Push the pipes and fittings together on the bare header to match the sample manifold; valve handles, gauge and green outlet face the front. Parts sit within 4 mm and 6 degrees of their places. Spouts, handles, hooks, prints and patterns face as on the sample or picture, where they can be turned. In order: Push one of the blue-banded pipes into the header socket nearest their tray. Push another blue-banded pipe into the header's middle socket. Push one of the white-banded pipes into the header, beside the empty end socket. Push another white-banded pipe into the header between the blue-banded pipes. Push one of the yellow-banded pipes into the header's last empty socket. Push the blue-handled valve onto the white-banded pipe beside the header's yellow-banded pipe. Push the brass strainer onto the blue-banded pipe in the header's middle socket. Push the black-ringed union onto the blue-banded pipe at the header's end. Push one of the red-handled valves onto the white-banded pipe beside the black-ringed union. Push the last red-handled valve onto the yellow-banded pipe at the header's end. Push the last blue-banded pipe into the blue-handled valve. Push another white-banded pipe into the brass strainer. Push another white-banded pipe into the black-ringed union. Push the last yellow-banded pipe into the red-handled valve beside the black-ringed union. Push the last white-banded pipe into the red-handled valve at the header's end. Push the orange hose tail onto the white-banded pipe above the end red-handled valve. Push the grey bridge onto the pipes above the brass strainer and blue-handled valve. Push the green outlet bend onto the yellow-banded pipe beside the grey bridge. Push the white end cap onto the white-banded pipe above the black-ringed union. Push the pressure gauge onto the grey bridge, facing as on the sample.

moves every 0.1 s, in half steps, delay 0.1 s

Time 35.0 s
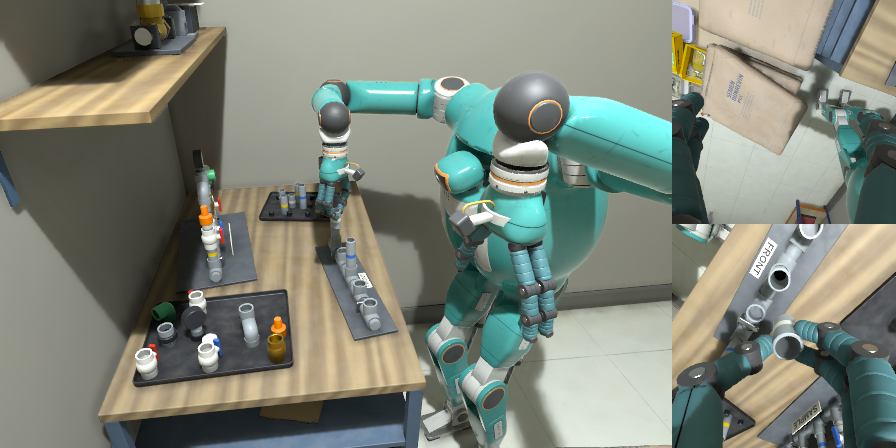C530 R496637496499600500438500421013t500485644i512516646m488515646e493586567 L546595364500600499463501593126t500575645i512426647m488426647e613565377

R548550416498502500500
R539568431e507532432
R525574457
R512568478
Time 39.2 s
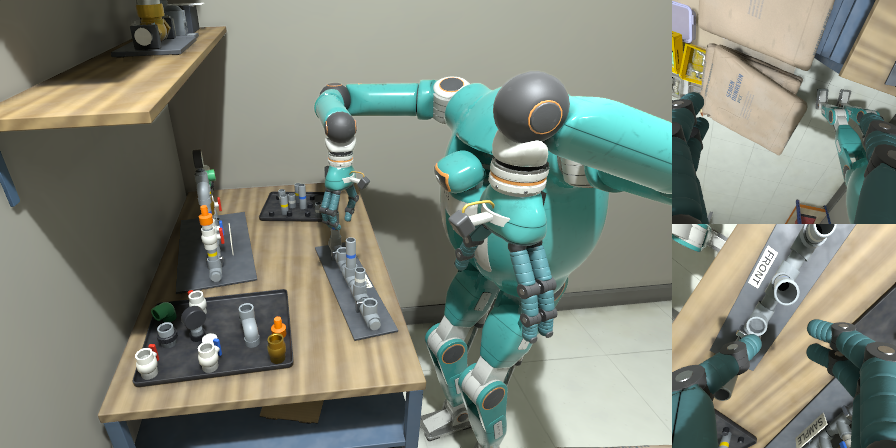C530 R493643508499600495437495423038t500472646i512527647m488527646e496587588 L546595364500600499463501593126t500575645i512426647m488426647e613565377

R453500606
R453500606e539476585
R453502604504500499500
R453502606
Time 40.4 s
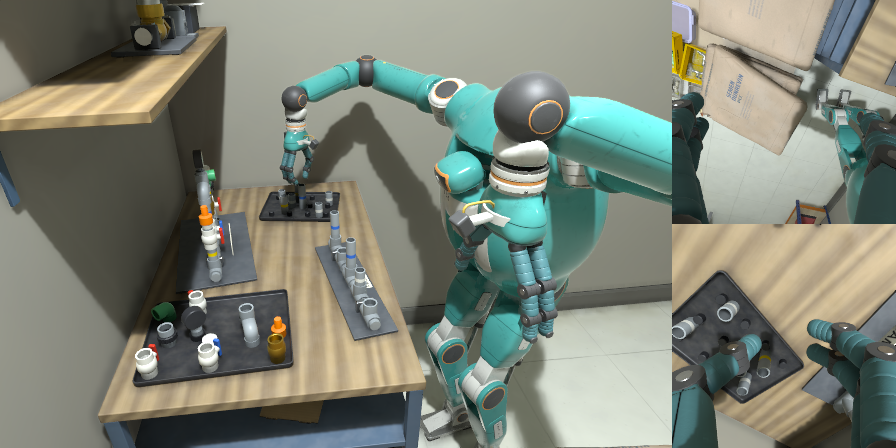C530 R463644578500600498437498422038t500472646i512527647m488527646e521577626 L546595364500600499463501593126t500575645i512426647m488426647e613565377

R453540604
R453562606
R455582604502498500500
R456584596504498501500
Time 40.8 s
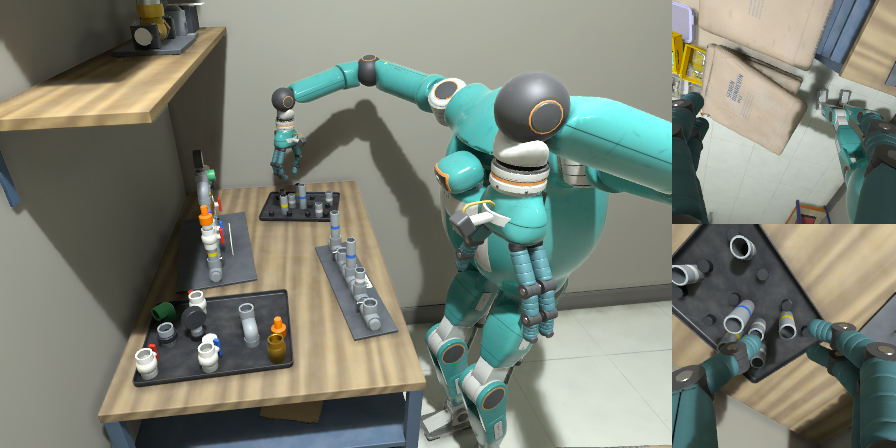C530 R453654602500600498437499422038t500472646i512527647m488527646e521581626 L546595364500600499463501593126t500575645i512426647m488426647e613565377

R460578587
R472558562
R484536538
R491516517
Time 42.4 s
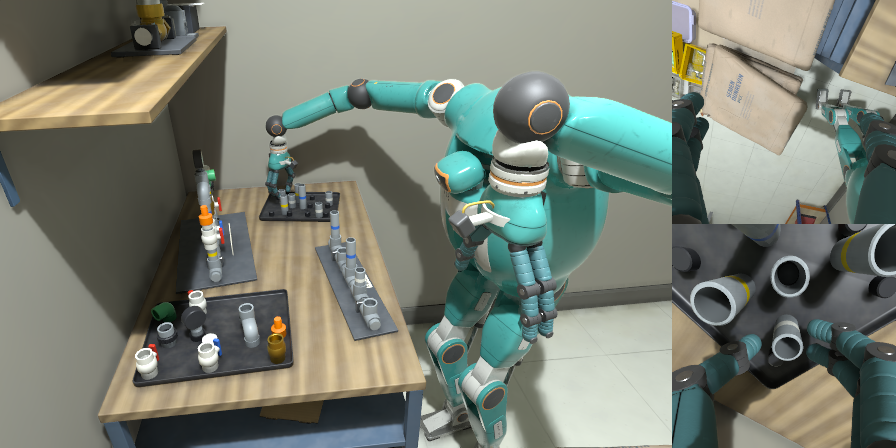C530 R445677621500600500436500423038t500472646i512527647m488527646e516595622 L546595364500600499463501593126t500575645i512426647m488426647e613565377

hold
Rt500509500i500492500m500492500
Rt500513500i500488500m500488500
Rt500513499i500488500m500488500
Rt500506499i500493500m500493500
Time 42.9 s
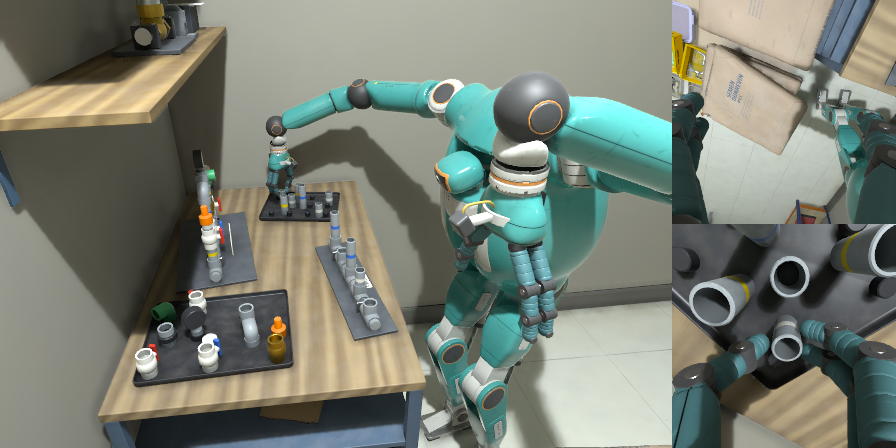C530 R445677621500600500436500423019t500482646i512518647m488518647e516595622 L546595364500600499463501593126t500575645i512426647m488426647e613565377

Rt500502500i500499500m500499500
Rt500513494i500491496m500491496
Rt500525488i500482492m500482492
Rt500532481i500476488m500475488
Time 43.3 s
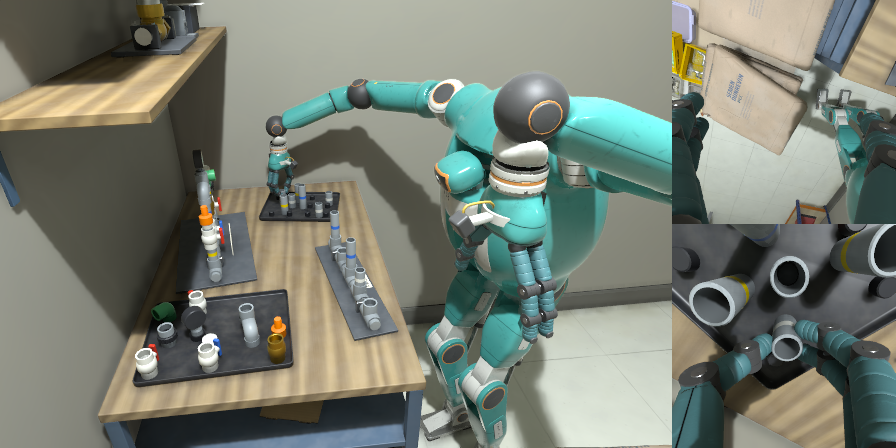C530 R445677621500600500436500423015t500484645i512516646m488517646e516595622 L546595364500600499463501593126t500575645i512426647m488426647e613565377

Rt500531482
Rt500530483i500476489
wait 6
R500494500
R500482500
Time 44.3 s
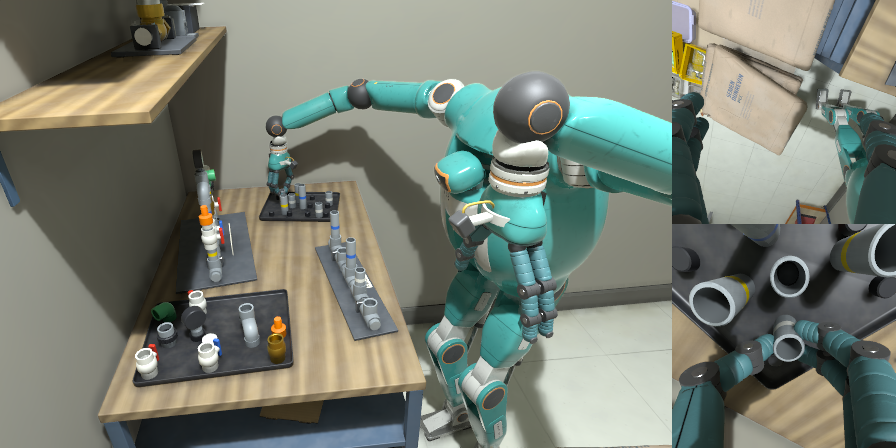C530 R445677621500600500436500423014t500486644i512516646m488516646e516594622 L546595364500600499463501593126t500575645i512426647m488426647e613565377

R500460500
R500434498
R506414485e516450515
R518402464e520438517
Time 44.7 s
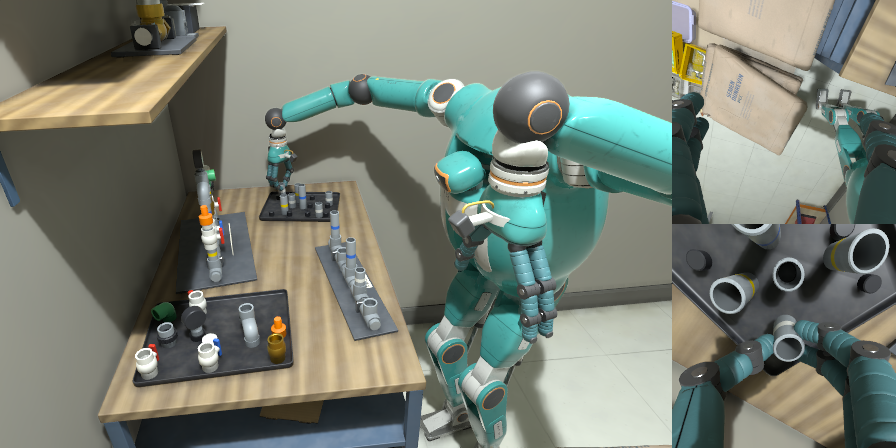C530 R446664619500600500436500423014t500486644i512516646m488516646e518587624 L546595364500600499463501593126t500575645i512426647m488426647e613565377

R529400442
R539402419
R546412404
R549434398
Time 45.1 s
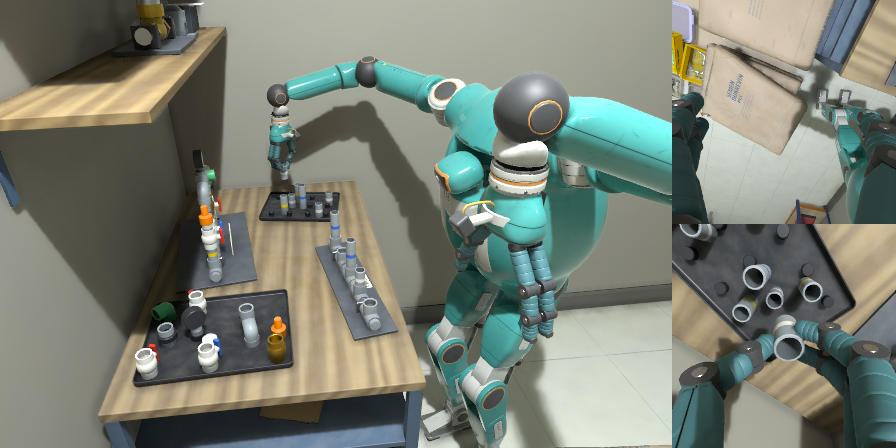C530 R454643602500600500436500423014t500486644i512516646m488516646e523575628 L546595364500600499463501593126t500575645i512426647m488426647e613565377

R549458398
R549480396
R551494397
R549500396
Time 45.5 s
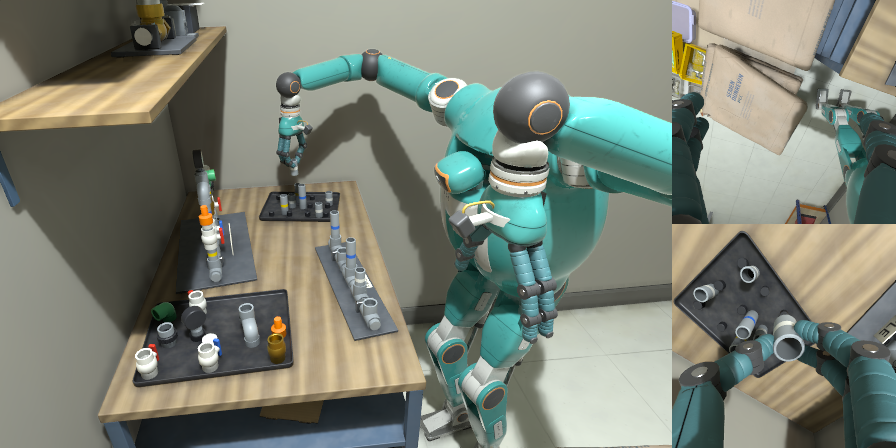C530 R463637583500600500436500423014t500486644i512516646m488516646e522574627 L546595364500600499463501593126t500575645i512426647m488426647e613565377

R549502398t500528484i500475488m500475489e472506475
R549500398
R550500399
R550502399
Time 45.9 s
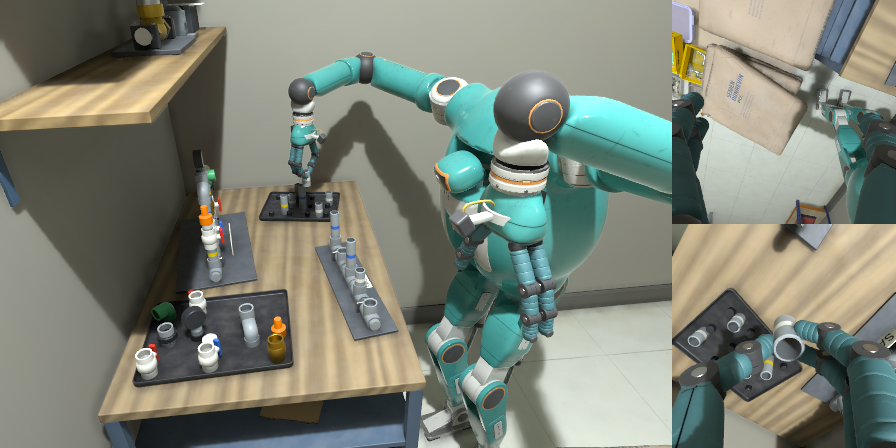C530 R474637560500600500436500423014t500485644i512516646m488516646e515576620 L546595364500600499463501593126t500575645i512426647m488426647e613565377

R549498396
R549500398
R550508399
R549518398e452518421
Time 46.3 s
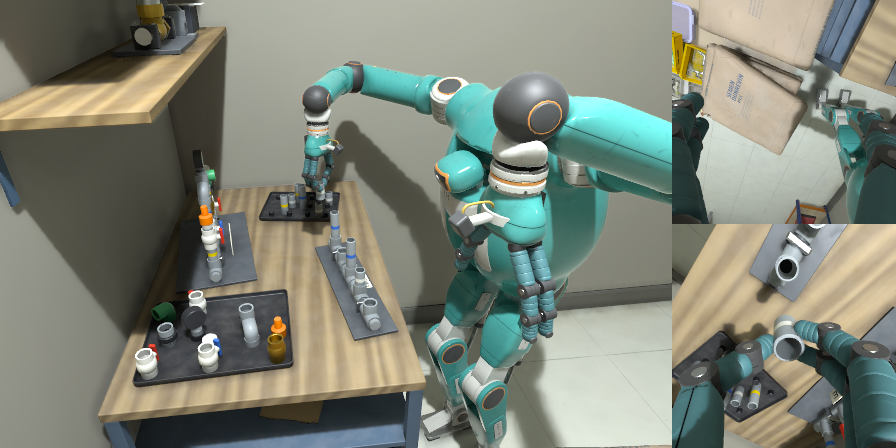C530 R485637538500600500436500423014t500485644i512516646m488516646e504581607 L546595364500600499463501593126t500575645i512426647m488426647e613565377

R548536404
R540558415
R530572436
R520576463
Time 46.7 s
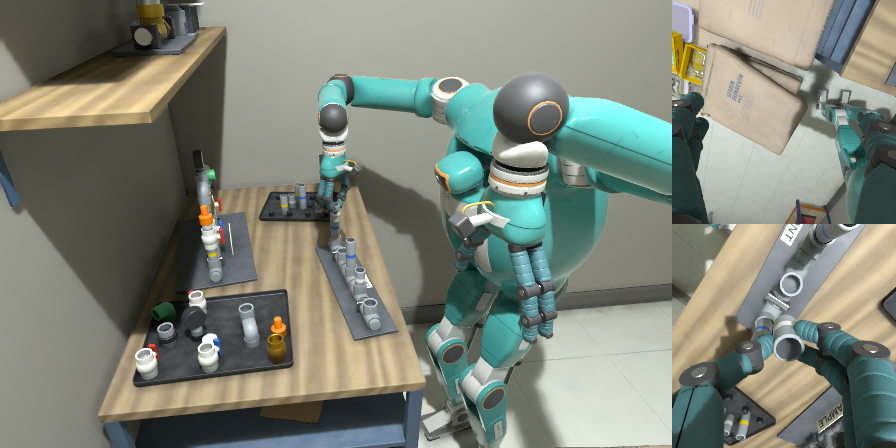C530 R494647517500600500437500423014t500485644i512516646m488516646e497589590 L546595364500600499463501593126t500575645i512426647m488426647e613565377

R509562483
R503542496
R500524500
hold
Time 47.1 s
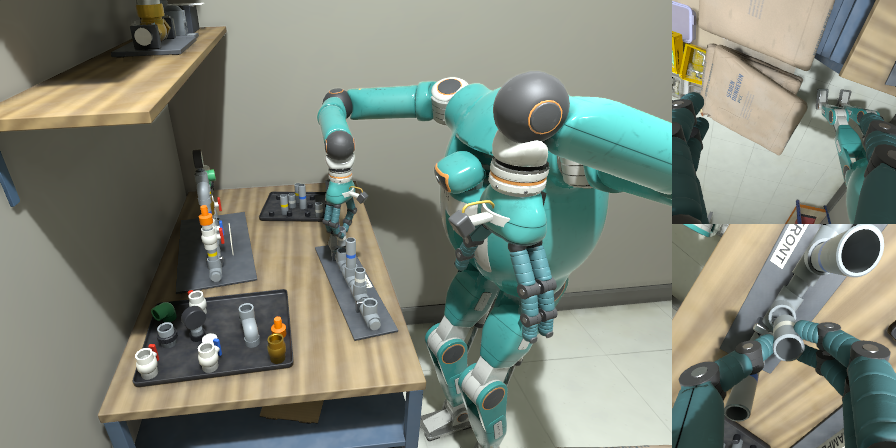C530 R496659514500600500436500423014t500485644i512516646m488516646e496595588 L546595364500600499463501593126t500575645i512426647m488426647e613565377

hold
hold
R503508505495500503500
R507518509491500507500
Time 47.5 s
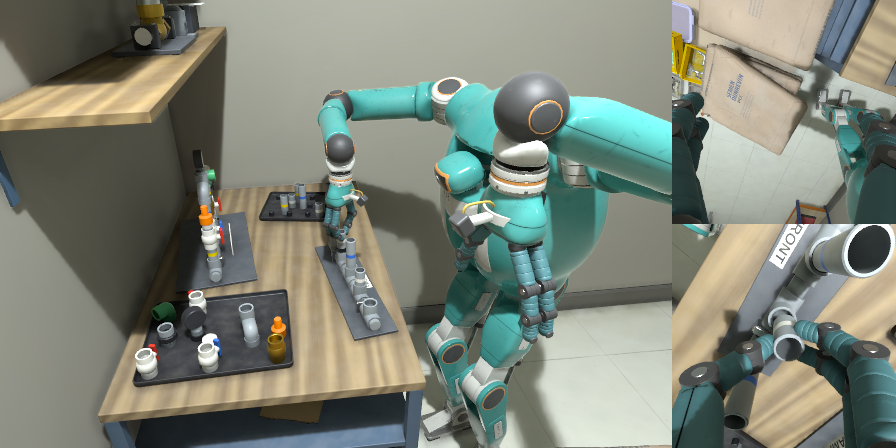C530 R496660514500600500436500423014t500485644i512516646m488516646e497596589 L546595364500600499463501593126t500575645i512426647m488426647e613565377

R507518507493498505500
R502514502
R500514500
R500514500
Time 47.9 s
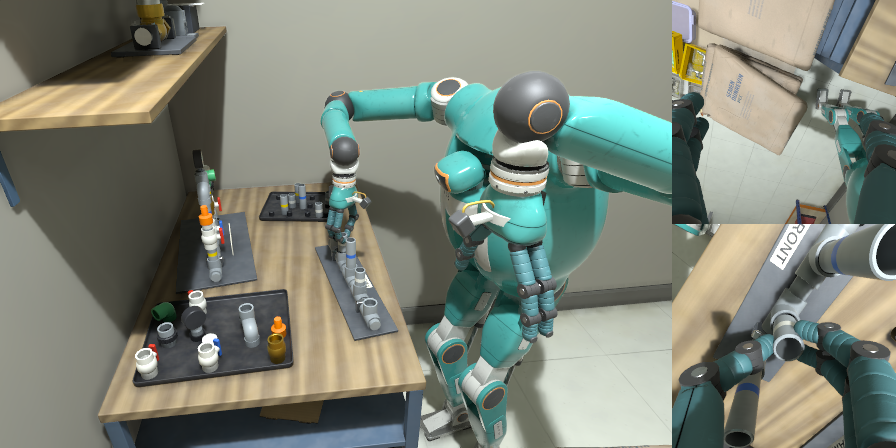C530 R497664515497600496437495422014t500485644i512516646m488516646e498597592 L546595364500600499463501593126t500575645i512426647m488426647e613565377

R502516500
R502524502
R502526502
R502528502
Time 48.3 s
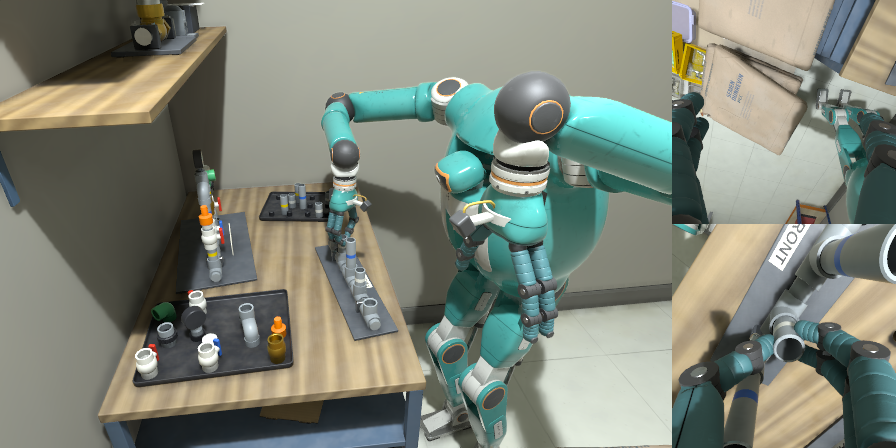C530 R497665515496600495437494422013t500486644i512516646m488516646e498598592 L546595364500600499463501593126t500575645i512426647m488426647e613565377

Rt500529483i500476489m500476489
R501524504
hold
hold
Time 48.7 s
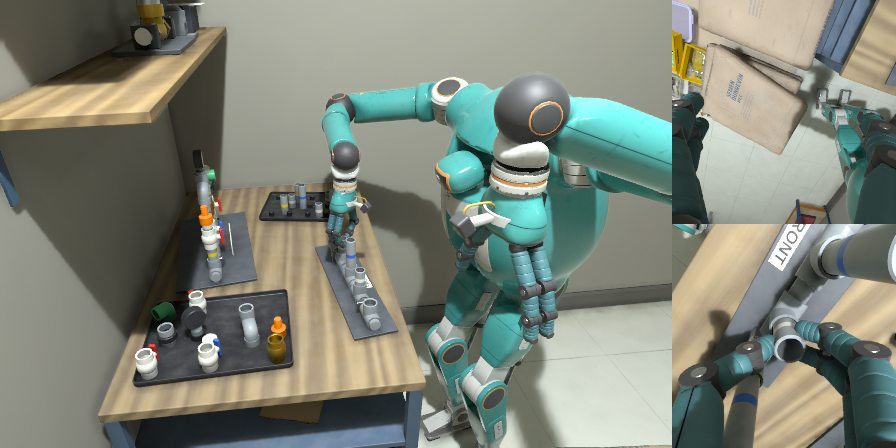C530 R497666515496600495437494422013t500487643i512517646m488517646e498599592 L546596364500600499463501593126t500575645i512426647m488426647e613565377

R500514502t500522490i500481493m500481493
R500508502t500508497i500493498m500493498
R498506502t500499500i500501500m500501500
R498502500t500498500i500502500m500502500
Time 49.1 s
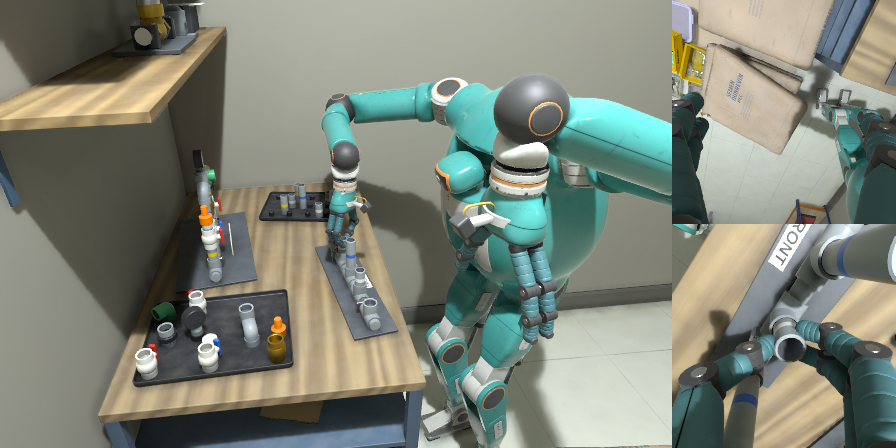C530 R497666515497600495437494422015t500486644i512518646m488518646e498599592 L546596364500600499463501593126t500575645i512426647m488426647e613565377

Rt500497500i500503500m500502500
R498500502t500497500i500503500m500503500
R500490502t500490501i500508500m500508500
R500474502t500490501i500509500
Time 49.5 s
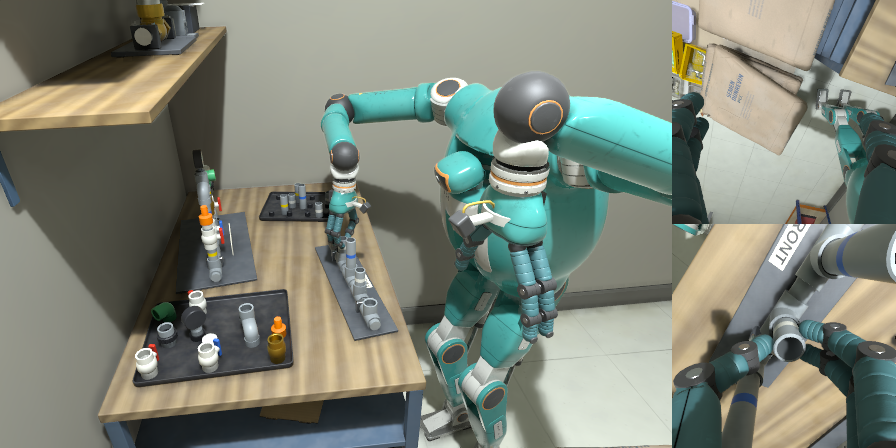C530 R497665515497600496437495422025t500480644i512523646m488522646e498598592 L546595364500600499463501593126t500575645i512426647m488426647e613565377

R497450508i500506500
R489430519i500501500e503452521
R477422541e512442538
R464428561
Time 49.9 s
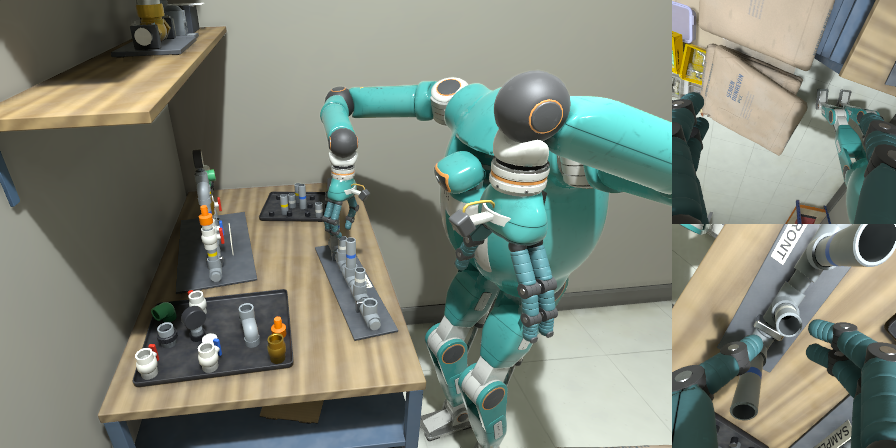C530 R495653518497600495437494422038t500473645i512528646m488527646e499589597 L546595364500600499463501593126t500575645i512426647m488426647e613565377

R453448580502500498500
R447470593
R444488596
R445498594502500498500
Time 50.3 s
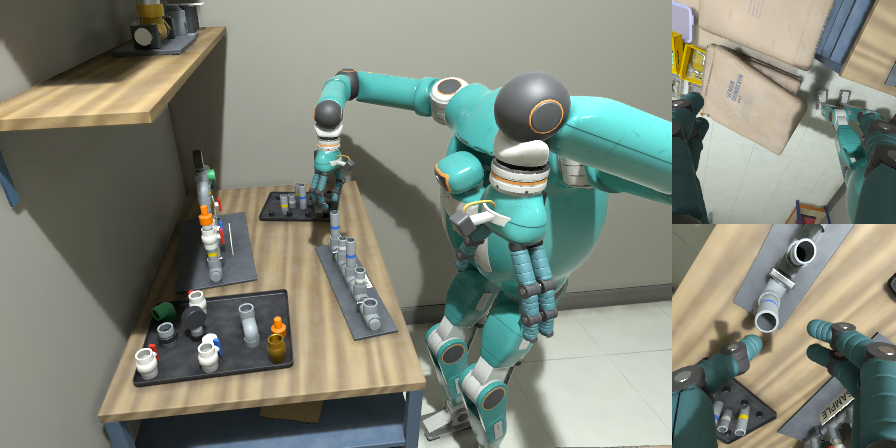C530 R483643539498600496437496422037t500473645i512527646m488527646e508581612 L546595364500600499463501593126t500575645i512426647m488426647e613565377

R446502595
R446502595
R444502596502500500500
R444504596502500498500
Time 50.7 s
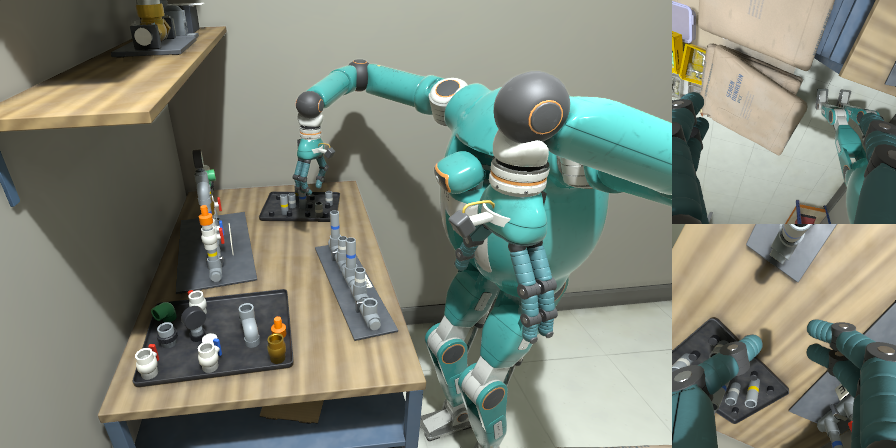C530 R473643558499600497437497422037t500473645i512527646m488527646e516578622 L546595364500600499463501593126t500575645i512426647m488426647e613565377

R445514594
R445528594504500501500e514496512
R444552596
R445568594502500500500
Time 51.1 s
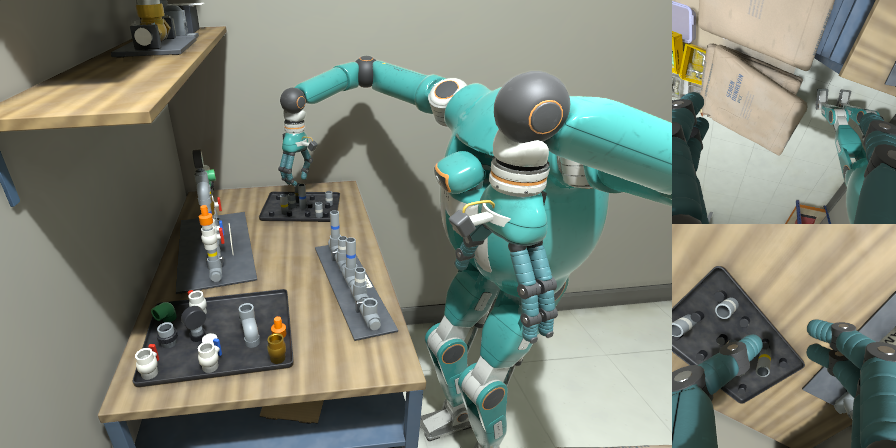C530 R459649582499600499437498422037t500473645i512527646m488527646e520578625 L546595364500600499463501593126t500575645i512426647m488426647e613565377

R450578587502500498500
R455572578
R469554554502500500500
R483532532
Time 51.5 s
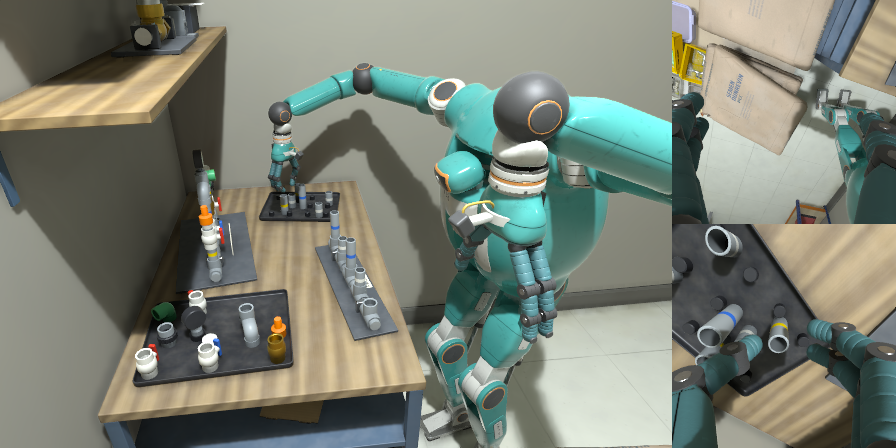C530 R451663598501600499437500423037t500473645i512527646m488527646e517586624 L546595364500600499463501593126t500575645i512426647m488426647e613565377

R492514515
hold
hold
hold
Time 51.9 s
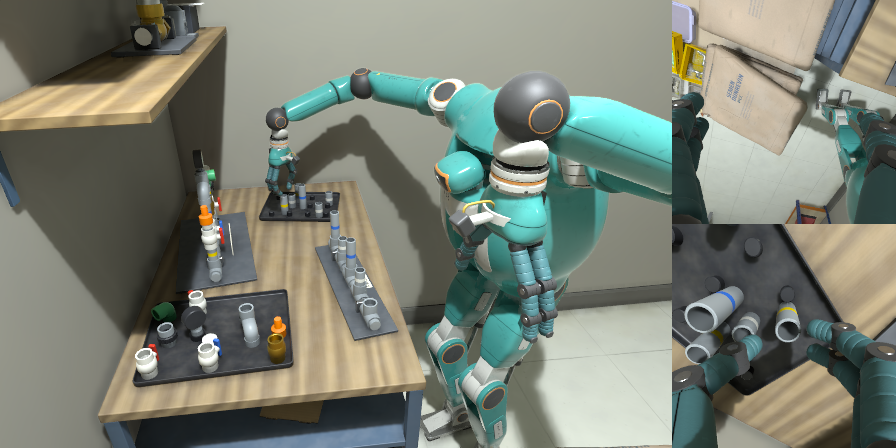C530 R449666600500600500437500422037t500473645i512527646m488527646e517587623 L546595364500600499463501593126t500575645i512426647m488426647e613565377

R500512498
R501522496
R501526496
R500522498
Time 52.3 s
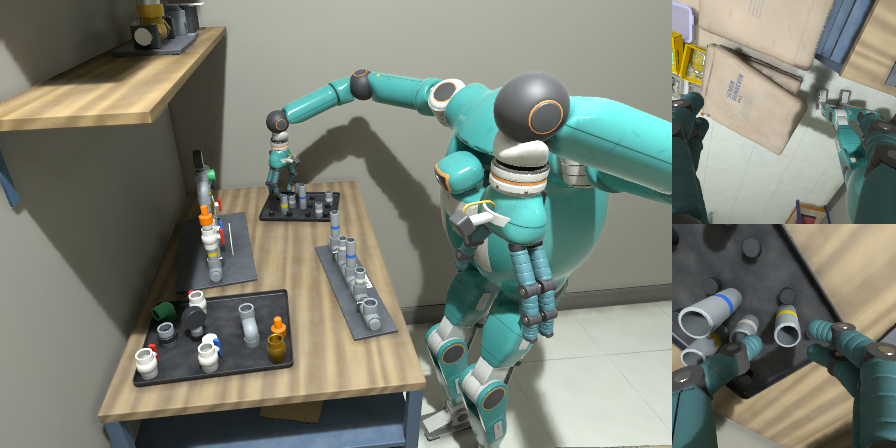C530 R449669600500600500437500422037t500473645i512527646m488527646e516589623 L546595364500600499463501593126t500575645i512426647m488426647e613565377

R500518498
R500514500
R500508500
hold
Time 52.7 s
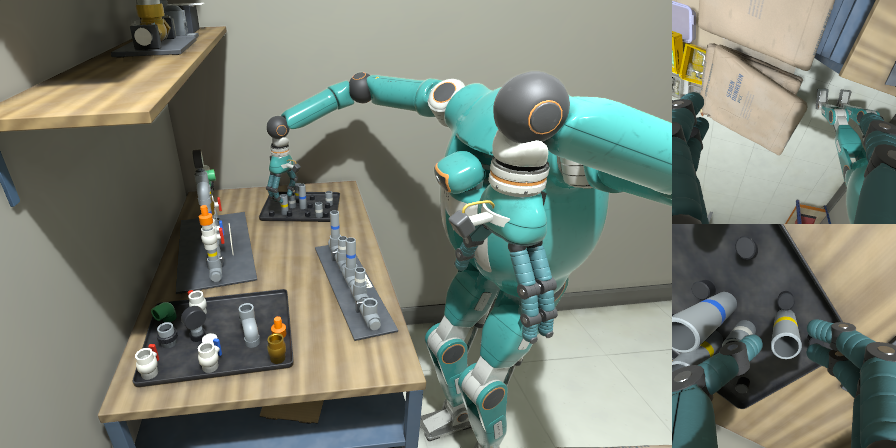C530 R449672600500600500437500422037t500473645i512527646m488527646e516590622 L546595364500600499463501593126t500575645i512426647m488426647e613565377

hold
Rt500503500i500496500m500497500
Rt500511500i500489500m500489500
Ri500489500
Rt500511500i500488500m500489500
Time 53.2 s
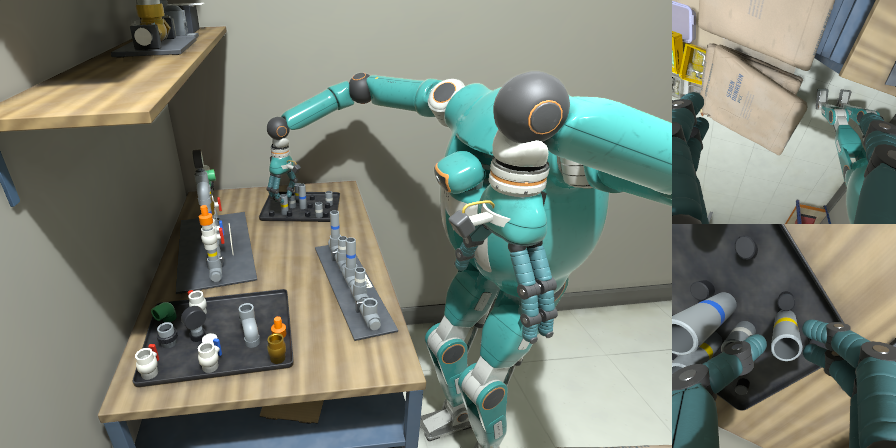C530 R449672600500600500437500422021t500481645i512519646m488520646e516590622 L546595364500600499463501593126t500575645i512426647m488426647e613565377

Rt500503499i500497499m500498499
Rt500513494i500490496m500490496
Rt500525487i500482492m500482492
Rt500529484i500478490m500478490
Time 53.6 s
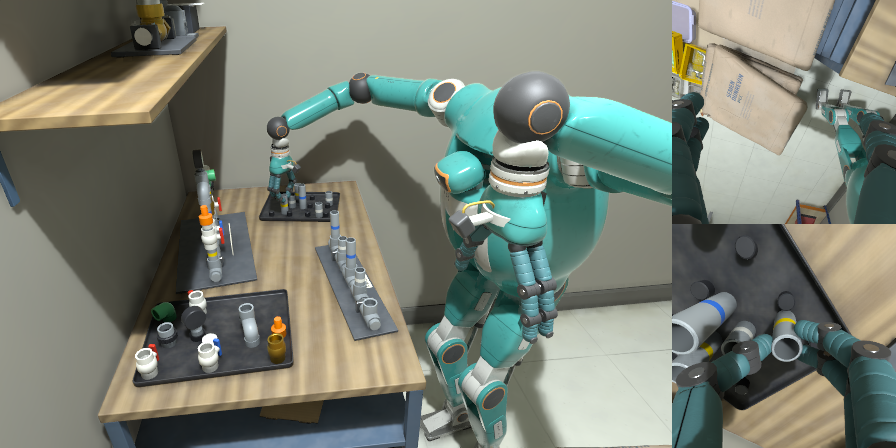C530 R449672600500600500437500422015t500485644i512516646m488517646e516590622 L546595364500600499463501593126t500575645i512426647m488426647e613565377

Rt500527485i500478490m500477490
Rt500527485i500477489m500476489
hold
hold
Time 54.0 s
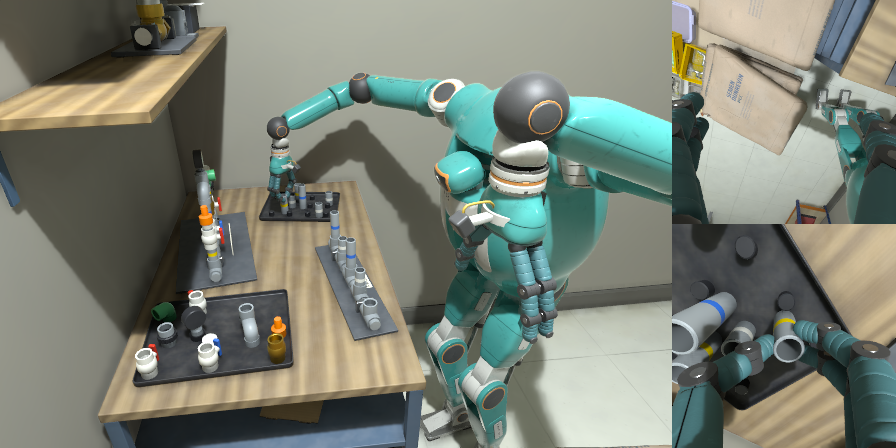C530 R449672600500600500437500422013t500486644i512515646m488517646e516590622 L546595364500600499463501593126t500575645i512426647m488426647e613565377

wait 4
R500498500
R500488500
R500474500
R500450498
R503426494
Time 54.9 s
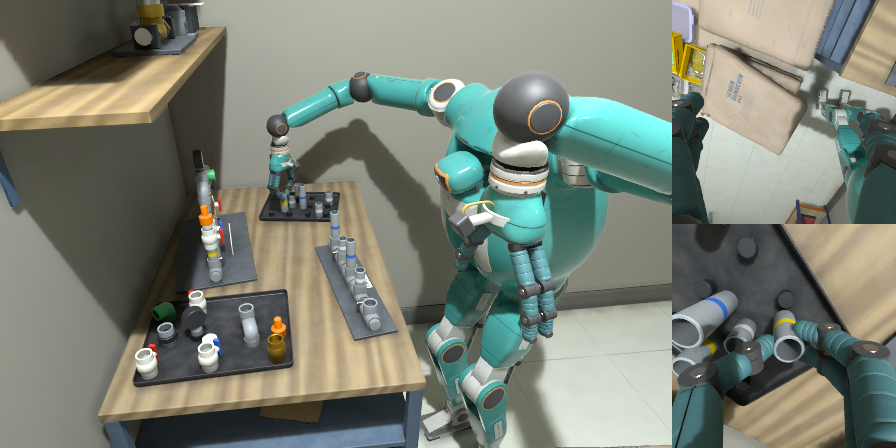C530 R449666600500600500437500422013t500486644i512515646m488517646e517588623 L546595364500600499463501593126t500575645i512426647m488426647e613565377

R509410479e513454508
R521404457
R531400432
R540404411
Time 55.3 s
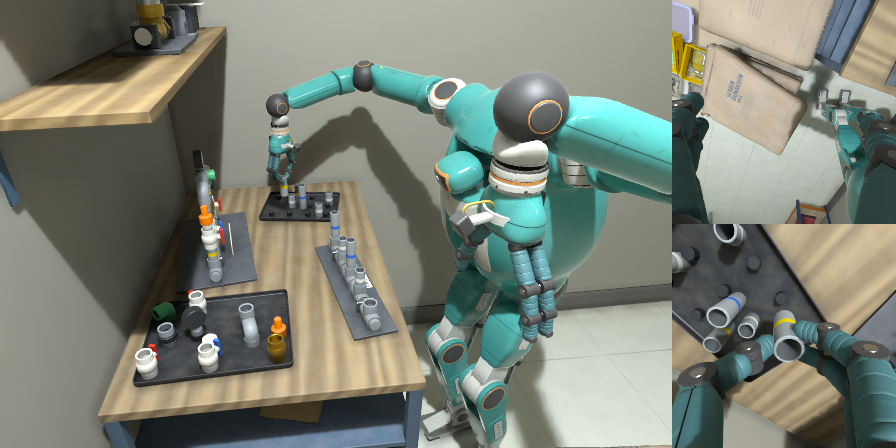C530 R453646590500600500437500422013t500486644i512515646m488517646e519578624 L546595364500600499463501593126t500575645i512426647m488426647e613565377

R544420402
R544442400
R544466400
R547486398e470500469
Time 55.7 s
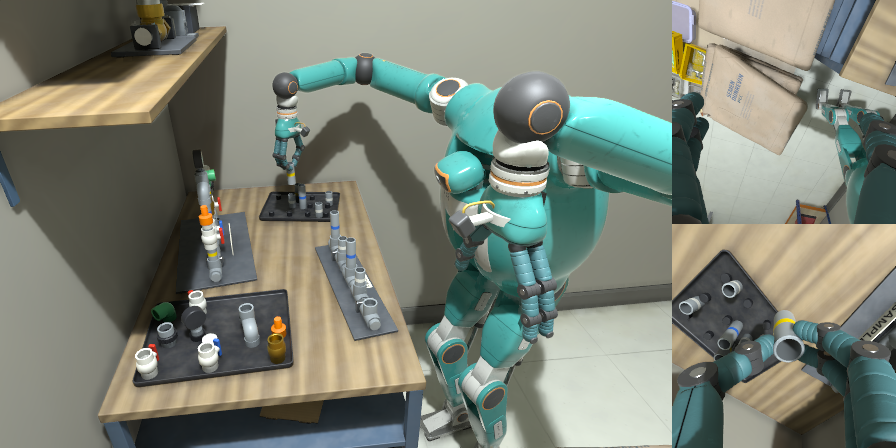C530 R462633571500600500437500423013t500486644i512515646m488517646e516576621 L546595364500600499463501593126t500575645i512426647m488426647e613565377

R547498398e466506462
R545500398e462508456
R544500400
R544500400
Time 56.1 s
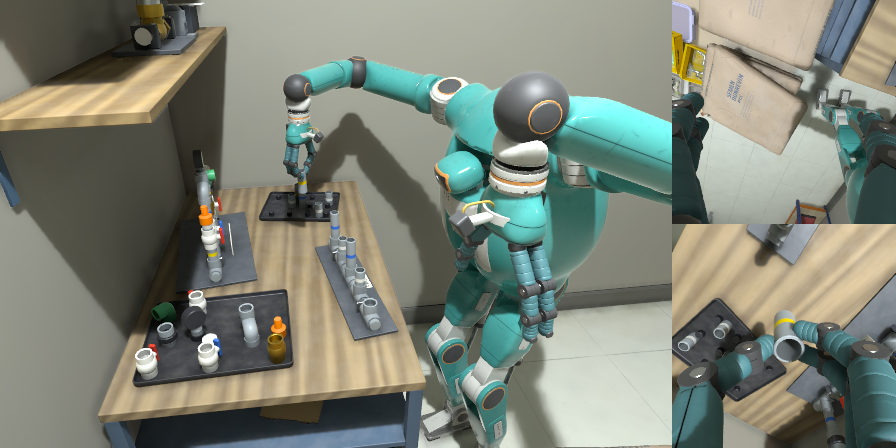C530 R473632546500600500437500422013t500486644i512515646m488517646e508577611 L546595364500600499463501593126t500575645i512426647m488426647e613565377

R547500398
R547500398
R547500398
R544500400
